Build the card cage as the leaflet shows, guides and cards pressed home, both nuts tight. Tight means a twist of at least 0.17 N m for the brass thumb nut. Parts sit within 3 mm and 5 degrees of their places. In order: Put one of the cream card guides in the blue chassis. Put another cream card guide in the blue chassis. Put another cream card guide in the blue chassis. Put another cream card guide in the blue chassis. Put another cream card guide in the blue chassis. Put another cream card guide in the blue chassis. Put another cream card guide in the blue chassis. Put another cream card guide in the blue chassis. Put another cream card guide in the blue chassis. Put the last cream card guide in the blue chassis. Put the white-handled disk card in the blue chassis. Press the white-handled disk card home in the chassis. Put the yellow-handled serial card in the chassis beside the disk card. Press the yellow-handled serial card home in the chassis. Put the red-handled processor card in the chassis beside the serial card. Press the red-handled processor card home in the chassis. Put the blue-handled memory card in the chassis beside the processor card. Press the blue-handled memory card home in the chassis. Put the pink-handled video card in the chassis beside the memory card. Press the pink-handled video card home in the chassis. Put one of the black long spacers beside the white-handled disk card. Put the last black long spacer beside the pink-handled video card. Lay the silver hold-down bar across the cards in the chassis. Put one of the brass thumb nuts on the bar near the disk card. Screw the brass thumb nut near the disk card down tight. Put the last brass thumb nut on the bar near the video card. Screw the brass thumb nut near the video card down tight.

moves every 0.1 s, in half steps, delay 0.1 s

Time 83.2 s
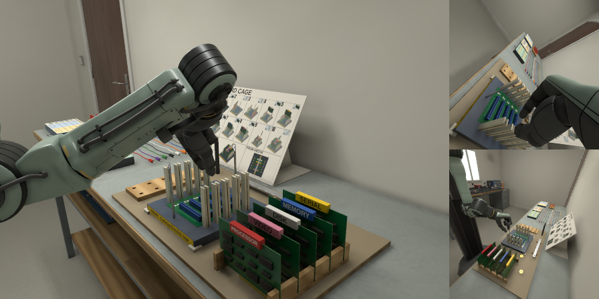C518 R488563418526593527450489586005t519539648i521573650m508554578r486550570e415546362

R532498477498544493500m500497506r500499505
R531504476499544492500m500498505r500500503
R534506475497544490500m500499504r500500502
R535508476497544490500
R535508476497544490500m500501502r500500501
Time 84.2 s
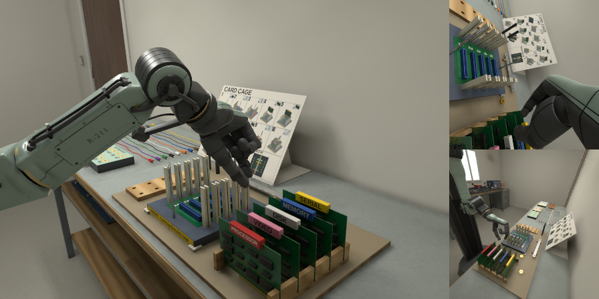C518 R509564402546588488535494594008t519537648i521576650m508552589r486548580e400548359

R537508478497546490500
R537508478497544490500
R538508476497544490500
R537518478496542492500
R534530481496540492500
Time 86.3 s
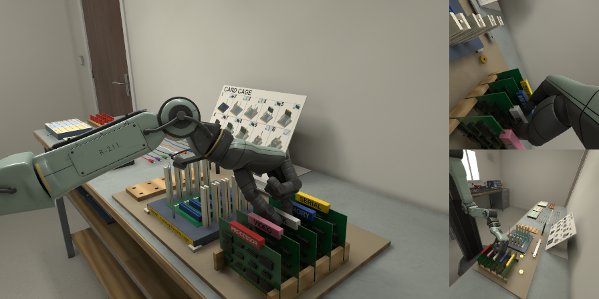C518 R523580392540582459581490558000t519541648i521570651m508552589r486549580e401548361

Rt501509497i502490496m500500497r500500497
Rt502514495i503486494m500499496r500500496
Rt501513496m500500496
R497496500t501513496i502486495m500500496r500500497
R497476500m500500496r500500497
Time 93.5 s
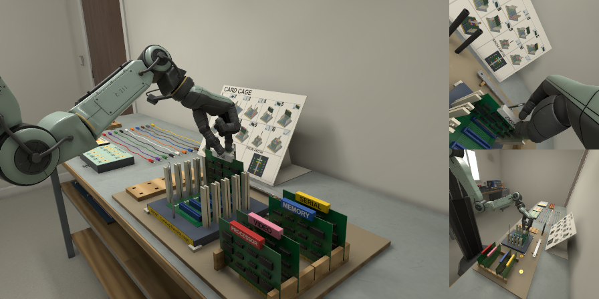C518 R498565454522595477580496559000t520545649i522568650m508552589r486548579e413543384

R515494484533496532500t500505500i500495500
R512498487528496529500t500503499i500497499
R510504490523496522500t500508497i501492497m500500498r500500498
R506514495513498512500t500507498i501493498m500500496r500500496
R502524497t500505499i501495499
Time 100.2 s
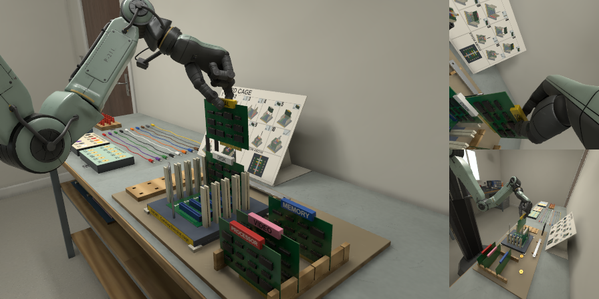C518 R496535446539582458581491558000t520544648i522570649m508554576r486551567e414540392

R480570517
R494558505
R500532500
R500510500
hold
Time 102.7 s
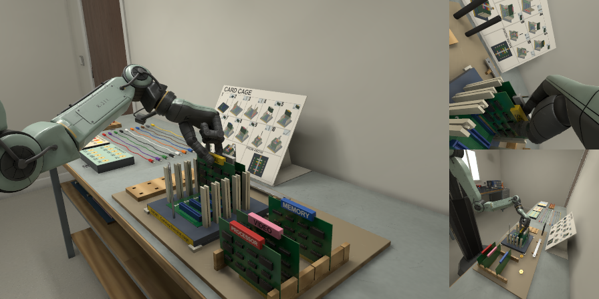C518 R490571451538582457582492557000t519545648i522570649m508554576r486551567e405544382

hold
Rt501507498i501494498
Rt501500500i500500501
Rt500499500i500501500
hold
Rt500499500i500501499
Ri500502500
Rt501499500
Ri500502500
R500500500i500502500
R498500499i500503500
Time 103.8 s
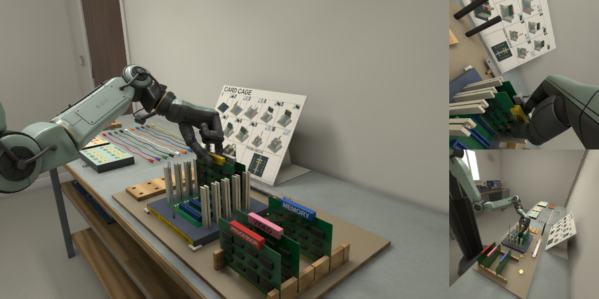C518 R490571451538582457582492557002t520541649i522571649m508554576r486551567e405545382

R498496499
R498492499
R498486499i499501501
R500478500t500498500m500499505r500498504
R500478500i500499501m500499504r500497507
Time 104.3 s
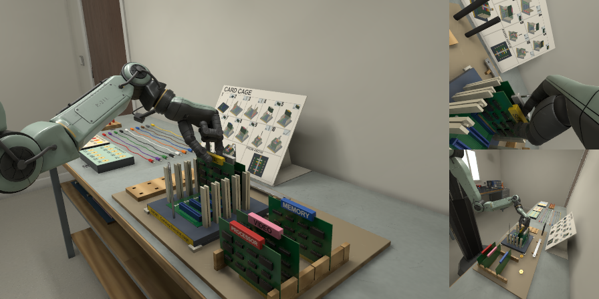C518 R490569451538582457582492557004t520541649i521574649m508554576r486551567e405545382

Rm500499509r500498509
Rt500499500i500499500m500500505r500499507
Rt500499500r500500505
Rm500500503r500500503
R502498497505500506500t500504500i500496500m500500506
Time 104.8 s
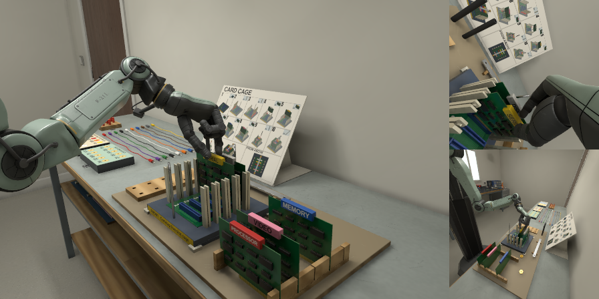C518 R490567451538582457582492557005t520539649i521574650m508552584r486548578e405544383

R508494493515498514500t500505500i501495500
R511492488523496522500t500505500i501495500
R514492485530496530500t500505500i501495500
R516490482533494532500t500505500i500495500
R518490483536494532500i500494500
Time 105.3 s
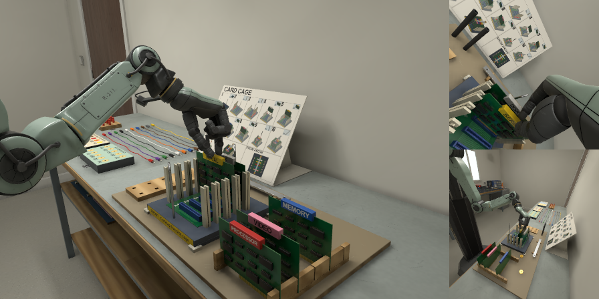C518 R491566450524593472581496558000t520544649i522568650m508552590r486548579e408545380

R515494486533496530500
R511500488526496525500t500504498i501495498m500500499
R507510490518496516500t501509497i502491497m500500496r500500497
R504520495510498507500t500508498r500500496
R500526500t500504499i500496499m500500496
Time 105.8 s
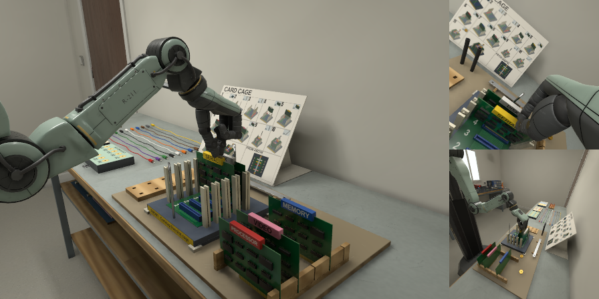C518 R494566447501600500579499562000t520548648i523563650m508552587r486548578e413545374

R497534500t500508498i500493498m500500496r500500497
R497538500t501511497i502490497m500500496r500500497
Ri502490496m500500496r500500497
R497528500m500500496r500501497
Ri501490496m500500496r500501497
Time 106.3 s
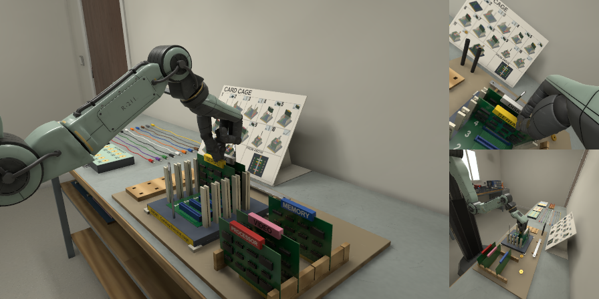C518 R494568447501600502579498562000t519549649i523562650m508552581r486548573e412545374

Rt501511496r500501497
R497514500t501509497i501491497m500500499r500500499
R497492500t501500499i500499499m500500504r500499504
R501468488494500501500t501490500i499509500m500499509r500499507
R505446466492502494500t500487500i498513500m500499509r500500508
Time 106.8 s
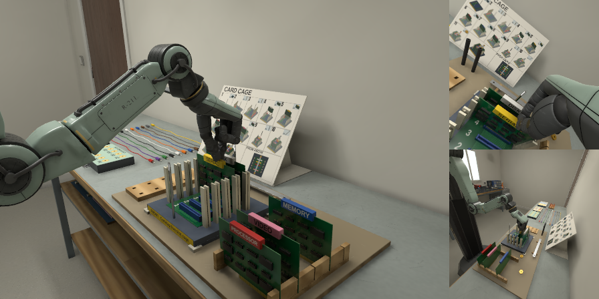C518 R494566447500600500579499562000t519548648i522564650m508552580r486549572e413545374

R507456440488502489500m500501507r500500506
R510486417484502485500i499506500m500500503
R514508408483502482500m499501502
R515514406482502481500
R515514406480504483500
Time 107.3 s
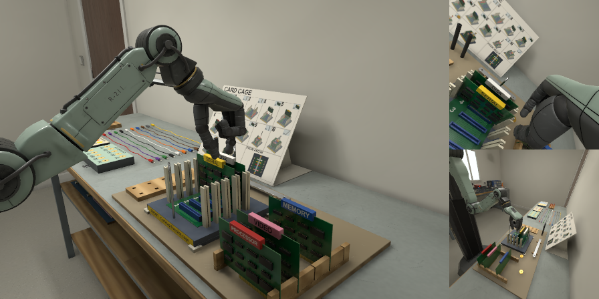C518 R497560426513598488580497561008t519536648i521576650m508552590r486548580e406547367

R514514405480504483500
R514514405482502481500
R514514405482502481500
R514514405480504483500
R515514406482504481500
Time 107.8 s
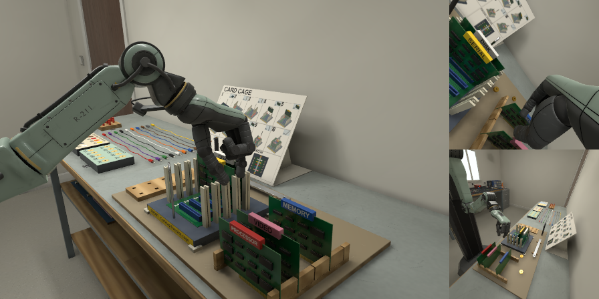C518 R502564399529591471580493559009t519536648i521576650m507553590r486548580e394549358

R514522411483502482500
R512538421484502485500
R509548444488502489500
R505550476
R501546496497500498500
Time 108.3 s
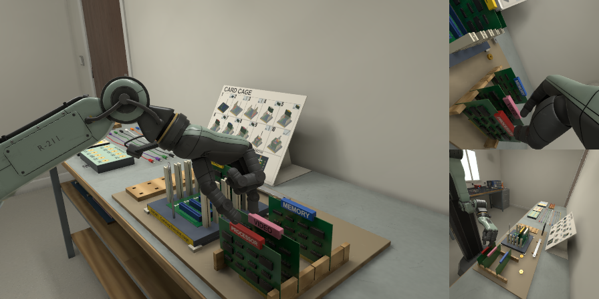C518 R505573378539583459581491558009t519536648i521576650m507553590r486548580e382548353

R500540500
R499528502
hold
R500502500
hold
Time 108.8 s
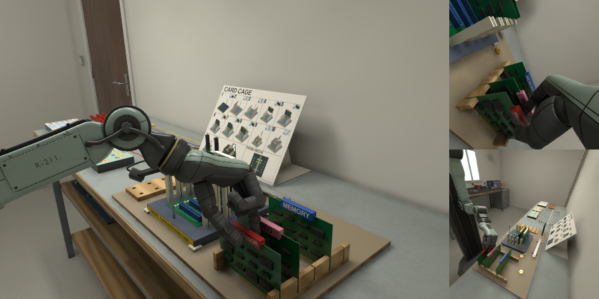C518 R505580378540582459581491559009t519536648i521576650m507553590r486548580e381548353

hold
Rt500503500i500497500
Rt500505500i500495500
hold
Rt500504500i500495500
Rt500503500i500495500
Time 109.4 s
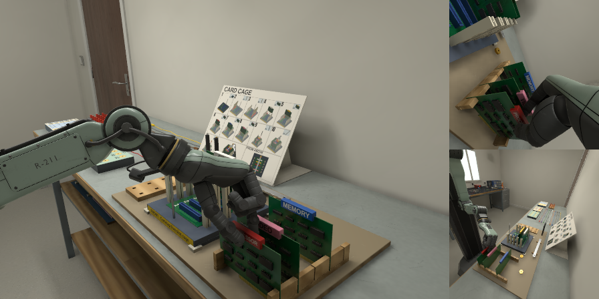C518 R505580378540582459581491559003t519540648i521572650m507553590r486548580e381548353

Rt500503500i500499500
Rt500501500i500496499
Rt501507498i502491497m501500497r500500498
Rt502512496i503485495m501499496r500500496
Rt502514495i503484494
R500488500t501514495i502484494m500500496r500500496
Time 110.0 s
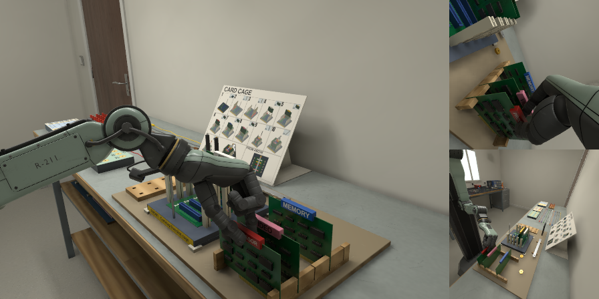C518 R506580378540582459581491559000t520543648i522569650m508552587r486548578e381548353

R500468500m500500496r500500497
R500450500m500500496r500500497
R498446499m500500496r500501497
R499438502
R498426506m500500496r500501497
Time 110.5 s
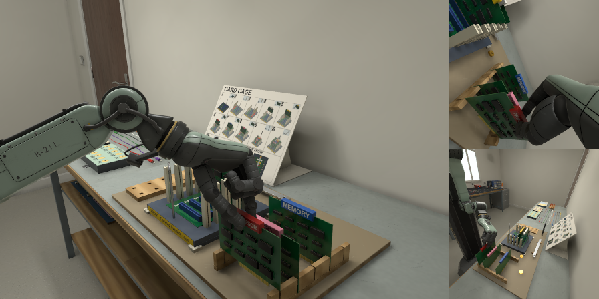C518 R505569378540582459580491559000t519543648i522568650m508552581r486549572e384549354

R494418521
R489418542m500501497r500501497
R482432561
R474454581
R470470593t502514496m500501499r500501499
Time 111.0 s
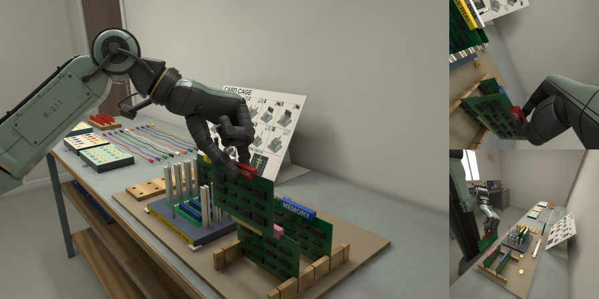C518 R502549389540582459580491559000t519543648i522568650m508553577r486550568e394549358

R471478596
R471482596
R471482596500500503500
R471482596
R470482593
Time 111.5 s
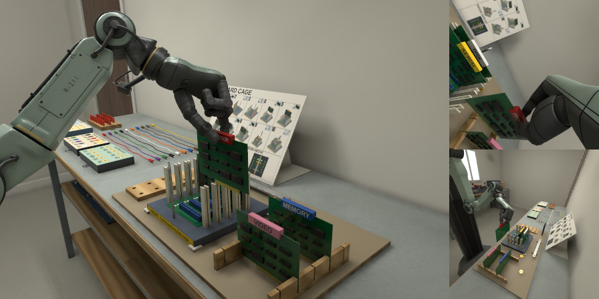C518 R494543415539582458581491558000t519543648i522568650m508554576r486551567e403547370

R470482593
R469482594
R472494591499500502500
R475518584
R481540558
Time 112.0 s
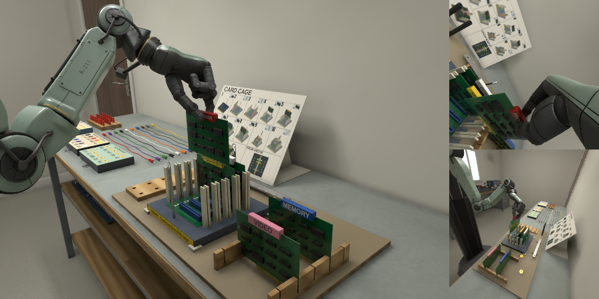C518 R486540441538582457581492558000t519543648i522568650m508554576r486551567e407543385

R491550526
R498540503
R500520497
hold
hold
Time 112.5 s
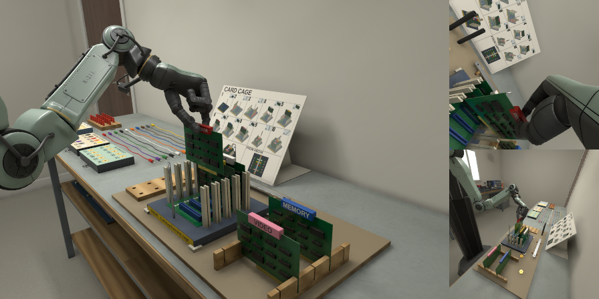C518 R484550447538582457581492558000t519543648i522568650m508554576r486551567e405544384

hold
R503502500501502498500
R504506501501504498500
R503510500
R502512501
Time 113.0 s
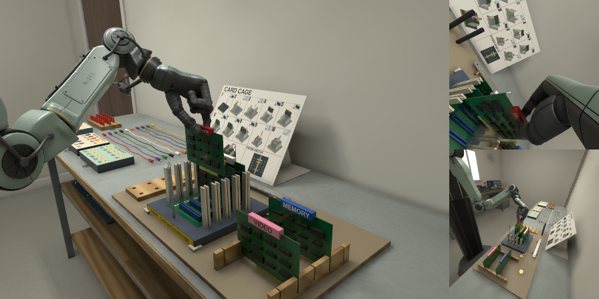C518 R484551447538582457582492557000t519543648i522568650m508554576r486551567e405544384

R500514500
R500512500
R500506500
hold
hold
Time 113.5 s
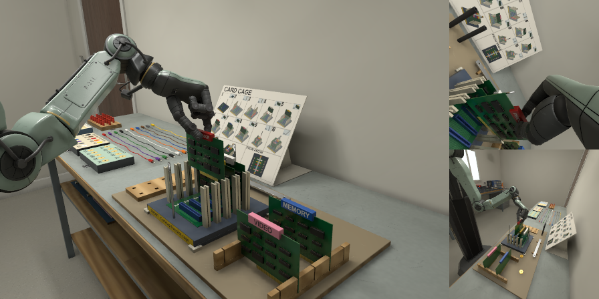C518 R484554447538582457582492557000t519543648i522568650m508554576r486551567e404545383

R498528499
R498554499501500498500
R500566500
R500564500
R500550500
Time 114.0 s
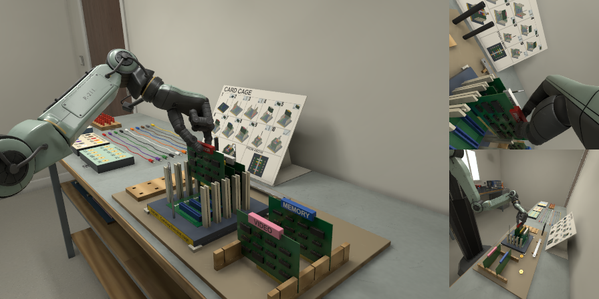C518 R484565447539582457582491557000t519543648i522568650m508554576r486551567e402546378

R500530500t503515495i503485495
R500514500
hold
hold
hold
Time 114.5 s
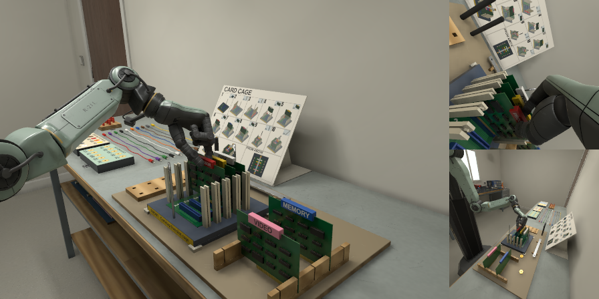C518 R484571447539582458582490557000t520543648i523568650m508554576r486551567e401546377

R500502500t501507498i500492498
Rt500501500i500501500
R500500497t500499500
R498498496
R498494496t500499500i500500499
R498488499t500499500i500501500
